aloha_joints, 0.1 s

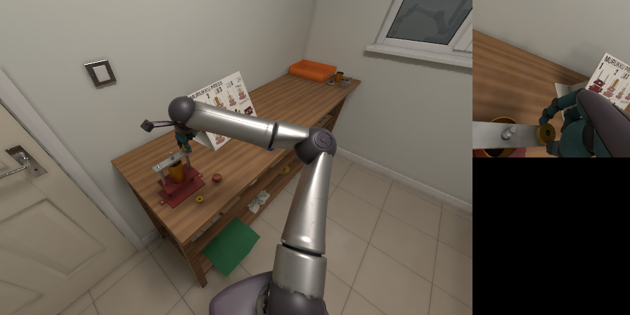R joints 31 61 100 89 -92 79 58, 592 179 196, 0 0 -100, 100 10 0, 4, tips 2 33 125, 30 60 125, 7 44 69, -10 42 62, -21 41 57. Torso joints 619. Base. Camera 23 132 650, 70 -19 -68, -26 -97 0
[0.535, 1.057, 1.749, 1.545, -1.599, 1.382, 1.008, 0.04, 0.002, 0.033, 0.125, 0.030, 0.060, 0.125, 0.007, 0.044, 0.069, -0.010, 0.042, 0.062, -0.021, 0.041, 0.057, 0.619, 0.000, 0.000, 0.000]

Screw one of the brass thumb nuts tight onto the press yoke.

[0.535, 1.057, 1.749, 1.545, -1.598, 1.383, 1.009, 0.00, 0.016, 0.044, 0.122, 0.022, 0.049, 0.120, 0.007, 0.044, 0.069, -0.010, 0.041, 0.062, -0.021, 0.041, 0.056, 0.619, 0.000, 0.000, 0.000]
